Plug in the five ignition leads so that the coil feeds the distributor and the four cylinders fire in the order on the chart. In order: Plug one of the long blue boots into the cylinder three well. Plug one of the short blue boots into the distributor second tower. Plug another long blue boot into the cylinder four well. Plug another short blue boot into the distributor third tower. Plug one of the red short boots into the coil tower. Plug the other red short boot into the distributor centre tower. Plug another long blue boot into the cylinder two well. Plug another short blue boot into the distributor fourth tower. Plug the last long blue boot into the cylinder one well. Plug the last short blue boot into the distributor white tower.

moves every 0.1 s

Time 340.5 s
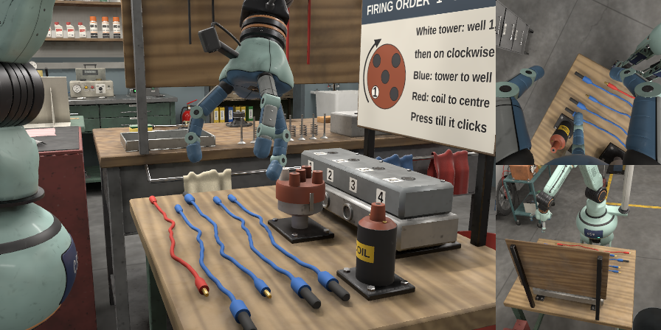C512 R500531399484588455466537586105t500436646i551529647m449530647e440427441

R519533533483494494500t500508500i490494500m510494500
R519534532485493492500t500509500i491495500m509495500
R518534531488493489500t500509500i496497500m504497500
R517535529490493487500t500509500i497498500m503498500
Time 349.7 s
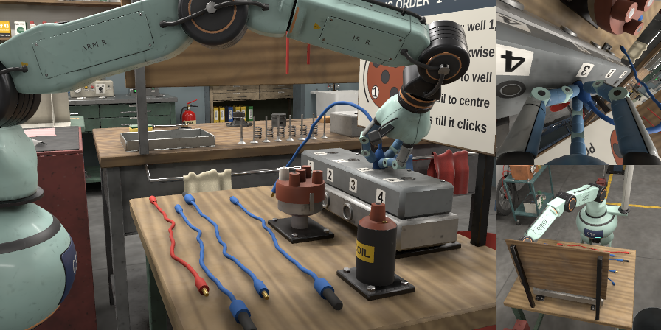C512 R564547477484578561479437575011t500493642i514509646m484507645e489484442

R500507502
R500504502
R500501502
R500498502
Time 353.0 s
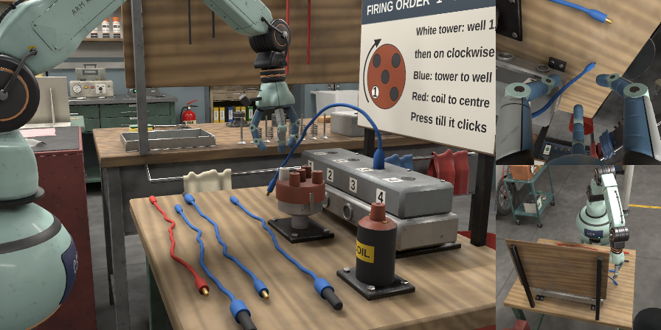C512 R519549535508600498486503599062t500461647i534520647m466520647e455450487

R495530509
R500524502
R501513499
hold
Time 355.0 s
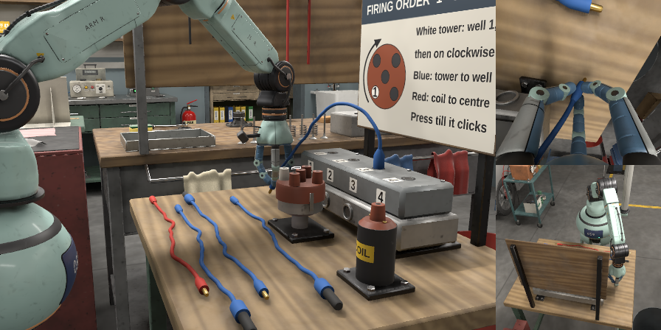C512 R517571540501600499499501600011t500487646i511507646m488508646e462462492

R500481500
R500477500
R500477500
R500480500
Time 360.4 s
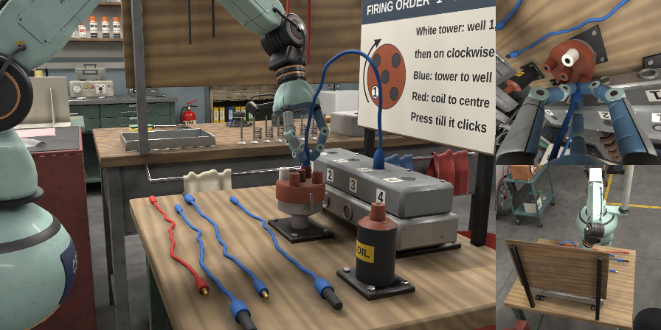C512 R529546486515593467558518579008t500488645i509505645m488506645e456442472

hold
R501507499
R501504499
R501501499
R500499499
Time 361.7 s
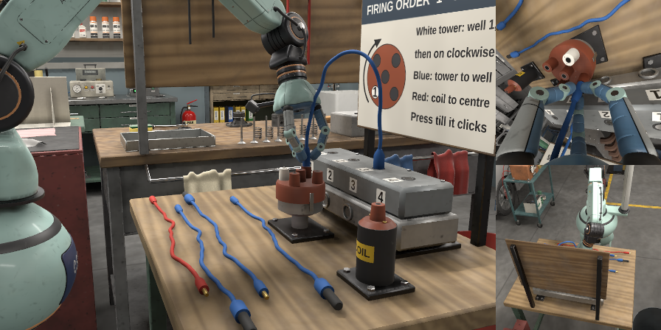C512 R529546486515593467558519579012t500486646i512507646m487508646e455442471

R500499500t500495500i504502500m496502500
R500496501t500482500i516509500m485509500
R499491502t500471501i525515501m475515501
R498482504m479512501
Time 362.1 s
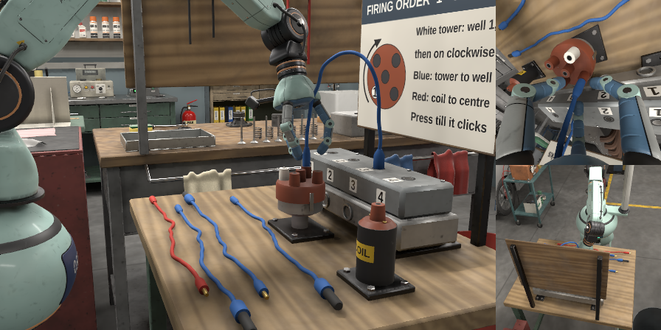C512 R529543487515593467558519579054t500463647i529517647m470518646e455441471

R497475504500499500500t500487500
R496471495497497501500
R496469481494494502500i502501500
R498472464492490504500
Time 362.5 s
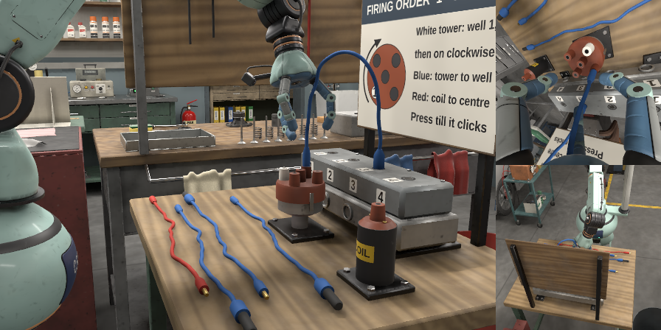C512 R527530482516592463552524582072t500456646i538522647m462522647e450437469

R498475451489487505500
R498483445487485506500
R497492443486484507500
R497506443485484509500
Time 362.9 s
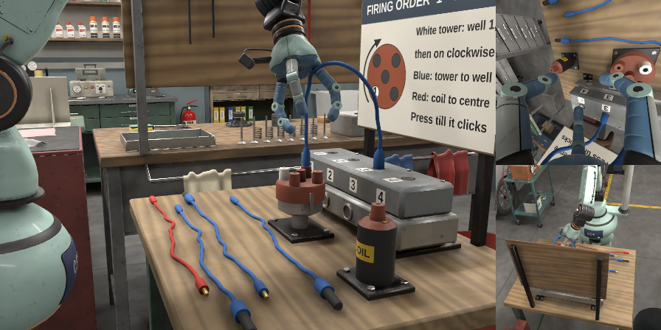C512 R526524458517585450530544585072t500456646i538522647m462522647e444431461

R498520446485485509500
R499532452486486509500
R498541455486486509500
R498546458486487509500
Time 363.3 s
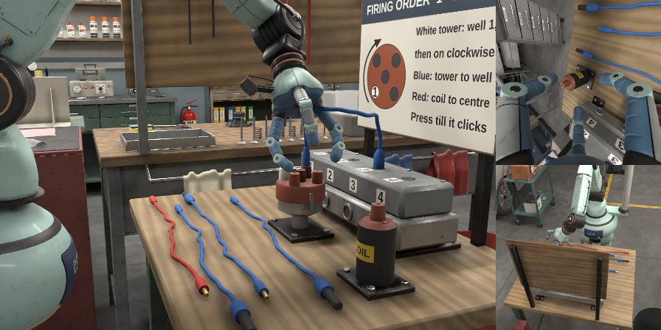C512 R525538436517576437505563577072t500456646i538522647m462522647e450434458

R498546460487489510500
R498547463489490509500
R499546467491491507500
R499543473494495505500
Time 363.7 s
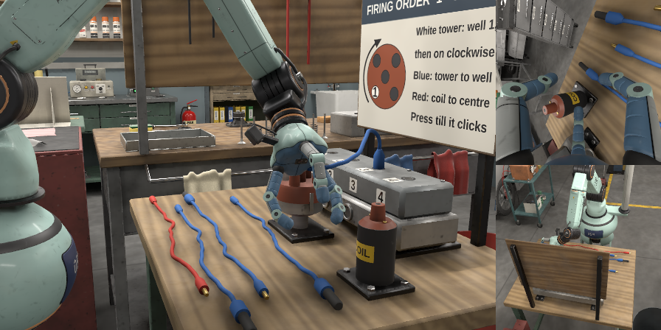C512 R525557422518567428486574566072t500456646i538522647m462523647e463444458

R500538479498498502500
R500532481
R499526482501500500500m499499500
R499518482
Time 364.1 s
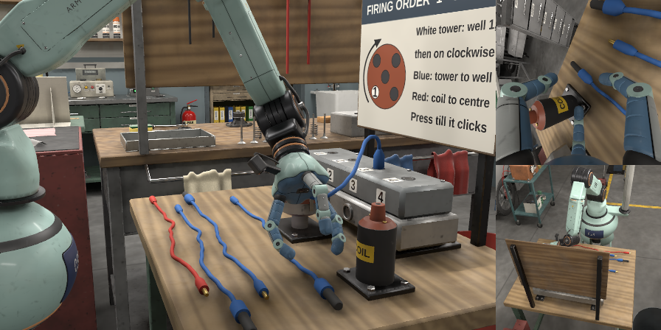C512 R526567421518566427484575565071t500456646i538522647m463522647e470451458

Rm498499500
R498509482m497499500
hold
R499509481
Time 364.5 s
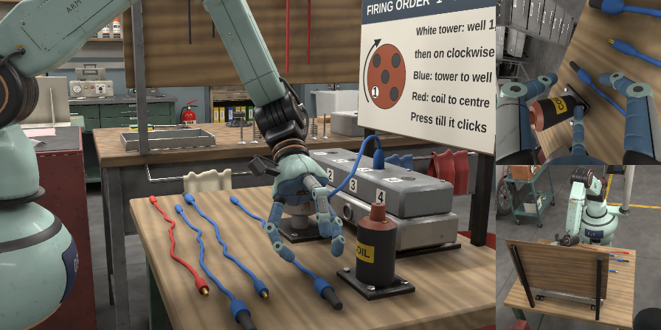C512 R526567421518567428484574565071t500456646i538522647m463522647e470452458

R499511477m497500500
R499513472500501500500m496500500
R499515470
R499515468500502500500
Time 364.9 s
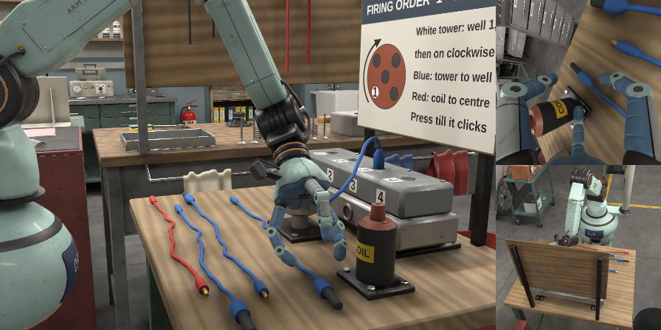C512 R527568419518566427485575565071t500456646i538522647m462522647e471452457

R498514470
hold
R501501494501500500500
hold
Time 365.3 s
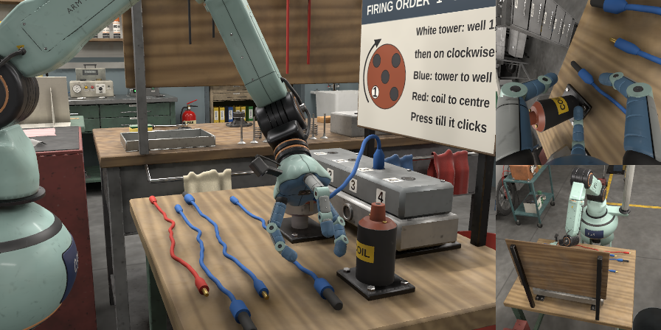C512 R527566421518566427485575565071t500456646i538522647m462522647e470452458

hold
hold
hold
hold
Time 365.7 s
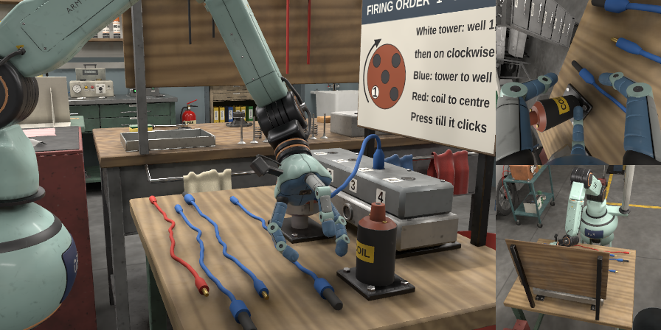C512 R527567420518566428485575565072t500456646i538522647m462522647e470452457

R498521476t500512500i490494500m499500500
R498534468501502501500m500500499
R497537466501503502500t500512500i490494500m500500499
R497535464t500512500i489494500m499500500
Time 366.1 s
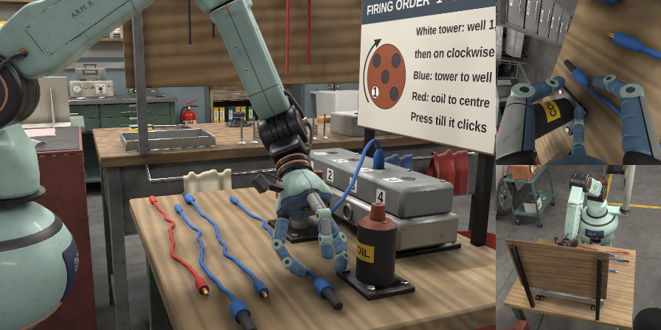C512 R527574419518567428485574566053t500469647i528516647m465520646e474456457

R501499494501500500500t500496500i503501500m505496500 B500500500
Rm504500502
Rm505498501
R500509487
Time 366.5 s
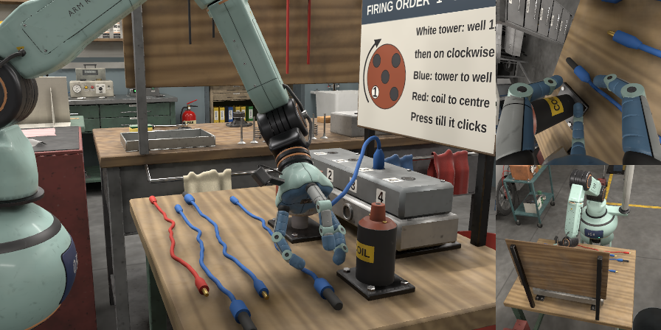C512 R528571421519568429485573566055t500464647i531518647m470517647e472454458

hold
hold
R499500488502501501500t500491500i507504500m492505500
R499492492505501501500t500480500i517510500m479513499
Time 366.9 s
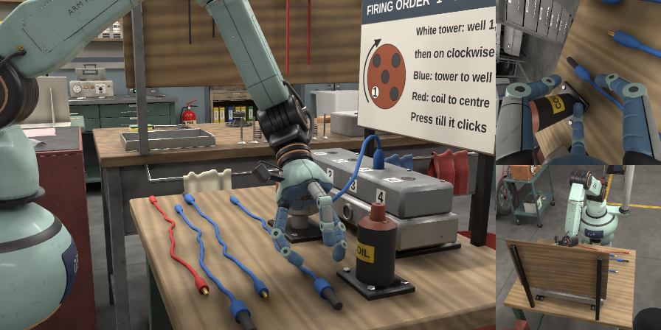C512 R528570421518569430484573567058t500462647i533519647m469517647e471453458

R499484495509500501500t500471500i525515500m466521497
R499476501511500502500m466520495
R500471507514500503500i512507499m473515494
R502470513517500503500m484508495
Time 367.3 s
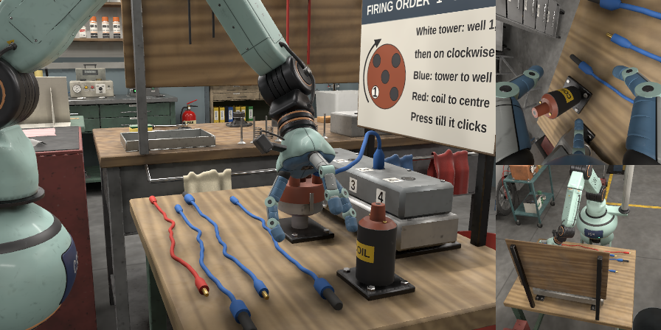C512 R528558424516581443482559579125t500434647i557533647m431541643e463443454

R504469519520500503500m493503498
R507468525522500503500m499499500
R509470530522500503500m504497502
R510471532521500504500m510494504
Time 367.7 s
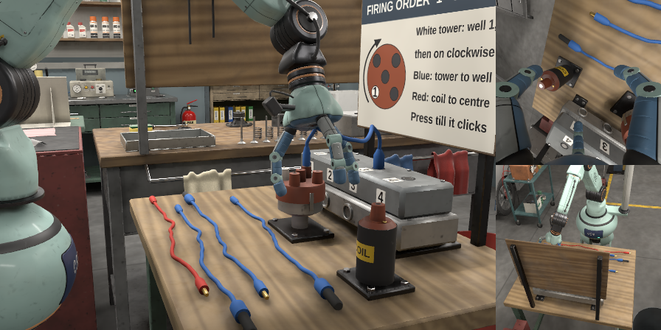C512 R530547434513593467480536591128t500433647i558533647m428541643e453435450

R510472534519500504500m512493504
R511474536517500503500m510494503
R511476536514500502500m506496501
R511476535513499502500
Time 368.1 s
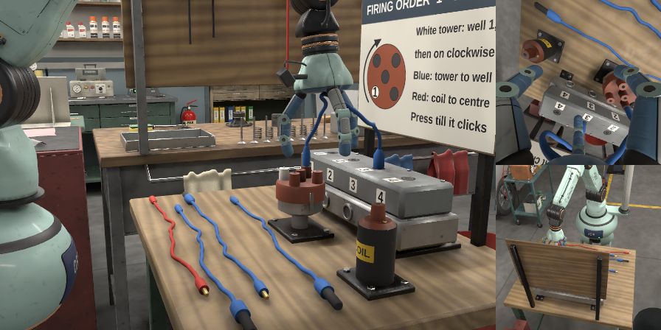C512 R534534452509599492478509597119t500433647i558533647m441534646e451434450

R510472532512499502500
R508471526510500501500m501500500
R504482515506500501500
R501494505
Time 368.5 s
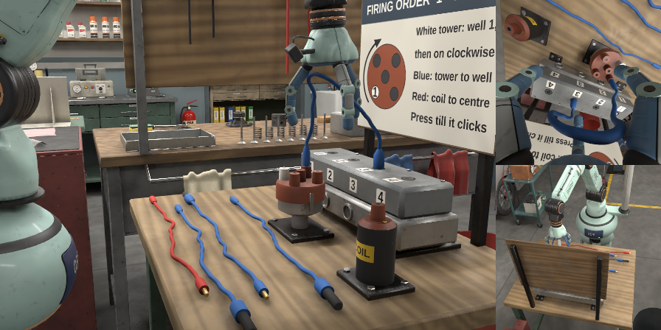C512 R537524461507600504477498597118t500433647i558533647m442534646e451434451

R501500501501500500500
hold
R500500500
R498495505499500499500
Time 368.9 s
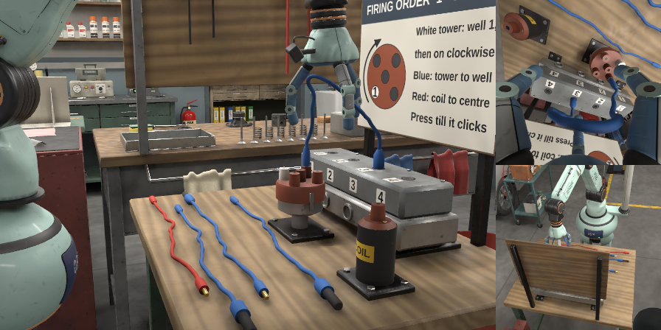C512 R537524461507600504477498597118t500433647i558533647m442534646e451434451

R496490512497500497500
R494484520496500496500
R495481526496500496500
R498482531497500497500
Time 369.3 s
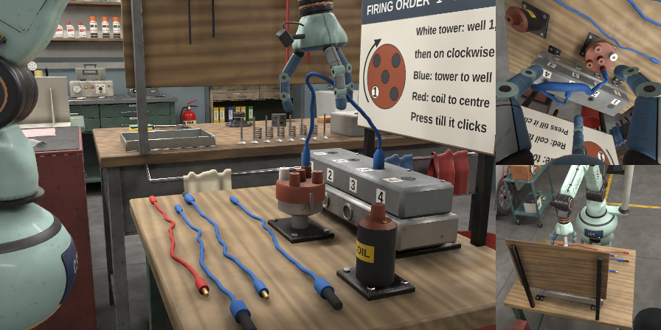C512 R535517470513599499477504597118t500433647i558533647m442534646e446431454

R502483535
R505485537500500499500
R506487537
R506490538
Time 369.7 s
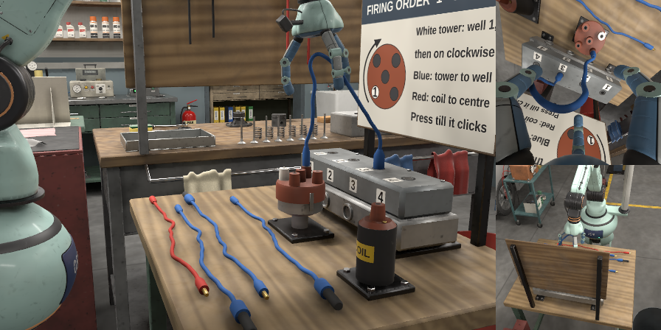C512 R537510486514599498478506597118t500433647i558533647m442534646e447432459

R507494538
R507497536
R506500534
R506503533
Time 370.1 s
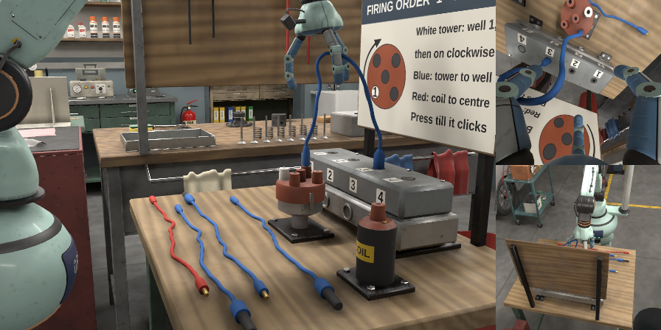C512 R540509502514599498477505597118t500433647i558533647m442534646e452438466

R506504532
R505504527500500500500
R504503519
R500501504
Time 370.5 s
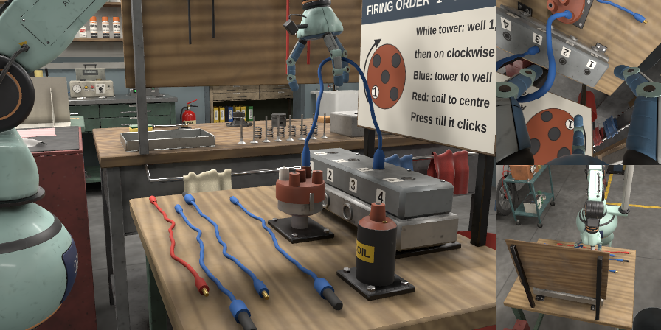C512 R542511512514599497478506597118t500433647i558533647m442534646e457443472

R496499490
R492495479
R491495474
R492496477
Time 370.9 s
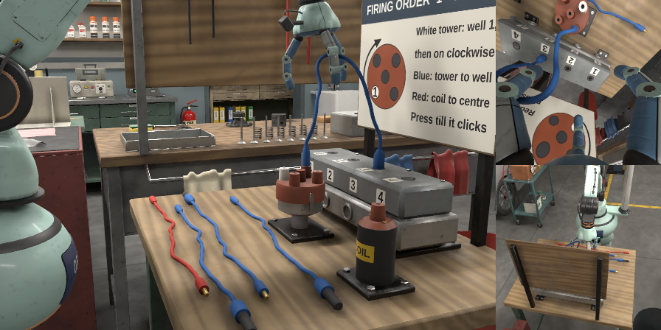C512 R539509503514599498477505597118t500433647i558533647m442534646e453438468

R494497483
R497498491
R499500497
hold
hold
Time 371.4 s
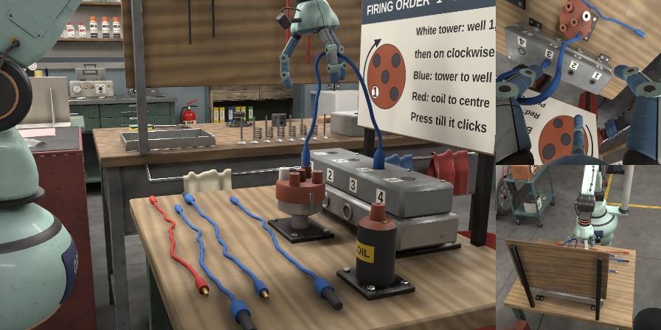C512 R537509499514599498477505597118t500433647i558533647m442534646e450436465

R498500493
R495501485500500499500
R492502476500500498500
R490502472499500498500
